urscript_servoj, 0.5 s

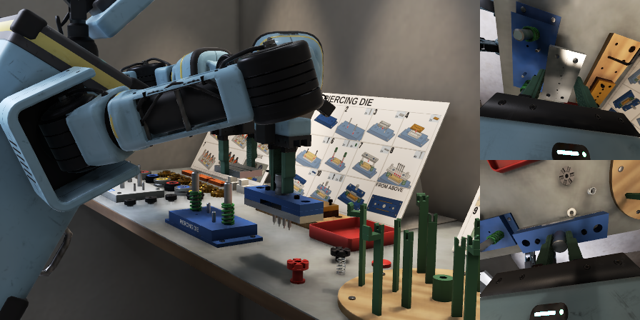R joints 146 54 -100 121 106 -91 61, 436 -237 143, 1 0 -100, 8 -100 0, 24. L joints 129 22 -85 99 -83 96 -6, 493 59 127, 0 0 -100, 99 12 0, 56. Torso joints 324. Base. Camera -185 -1345 384, 43 89 -15, 90 -44 0
servoj([2.5507, 0.9429, -1.7462, 2.1092, 1.8488, -1.5851, 1.0694]) # right
rq_move(199) # right
servoj([2.2591, 0.3906, -1.4822, 1.7221, -1.4404, 1.6803, -0.1114]) # left
rq_move(125) # left
set_torso([0.324])
set_base([0.000, 0.000, 0.0000])

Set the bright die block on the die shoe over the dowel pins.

servoj([2.5551, 0.9420, -1.7419, 2.1084, 1.8560, -1.5906, 1.0704]) # right
rq_move(254) # right
servoj([2.2019, 0.3573, -1.5211, 1.9316, -1.4903, 1.6105, 0.0827]) # left
rq_move(149) # left
set_torso([0.326])
set_base([0.000, 0.000, 0.0001])
